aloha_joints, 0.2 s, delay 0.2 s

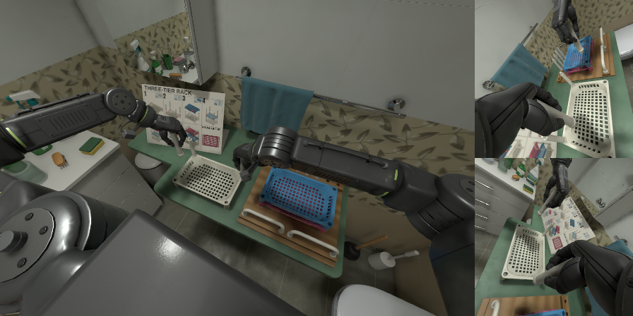R joints 78 7 -89 105 56 -63 40, 393 167 270, 0 0 -100, 45 90 0, 9, tips 12 28 104, 20 48 104, 5 51 105, -9 36 47, -18 35 43. L joints 100 104 -108 115 107 -53 -41, 378 413 272, 1 0 -100, -73 69 -1, 10, tips 13 -27 104, 20 -49 105, 5 -50 105, -9 -36 47, -18 -35 43. Torso joints 844. Base. Head 28 52. Camera 119 39 707, 54 29 -79, 48 -88 0
[1.748, 1.822, -1.890, 2.007, 1.876, -0.921, -0.720, 0.13, 0.013, -0.027, 0.104, 0.020, -0.049, 0.105, 0.005, -0.050, 0.105, -0.009, -0.036, 0.047, -0.018, -0.035, 0.043, 1.364, 0.125, -1.556, 1.841, 0.979, -1.094, 0.690, 0.11, 0.012, 0.028, 0.104, 0.020, 0.048, 0.104, 0.005, 0.051, 0.105, -0.009, 0.036, 0.047, -0.018, 0.035, 0.043, 0.844, 0.000, 0.000, 0.000, 0.495, 0.902]

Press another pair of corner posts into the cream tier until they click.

[1.727, 1.893, -2.044, 1.849, 2.039, -0.909, -1.146, 0.00, 0.015, -0.043, 0.099, 0.018, -0.040, 0.102, 0.005, -0.044, 0.102, -0.009, -0.036, 0.046, -0.018, -0.035, 0.043, 1.246, -0.019, -1.658, 1.742, 0.840, -1.021, 0.691, 0.00, 0.015, 0.046, 0.097, 0.018, 0.041, 0.102, 0.004, 0.041, 0.101, -0.009, 0.036, 0.047, -0.018, 0.035, 0.043, 0.844, 0.000, 0.000, 0.000, 0.495, 0.902]
